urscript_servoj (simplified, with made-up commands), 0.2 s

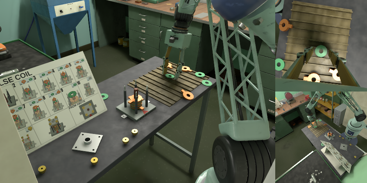R joints 55 41 93 10 55 -139, 523 -608 30, 4 20 -98, 98 -20 -1, 73. Torso joints 15. Base. Camera 57 509 693, 44 -71 -55, -85 -53 0
servoj([0.9521, 0.7089, 1.6216, 0.1762, 0.9617, -2.4339])
rq_move(149)
set_torso([0.015])
set_base([0.000, 0.000, 0.0000])

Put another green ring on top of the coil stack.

servoj([0.9524, 0.7124, 1.6145, 0.1754, 0.9739, -2.4320])
rq_move(188)
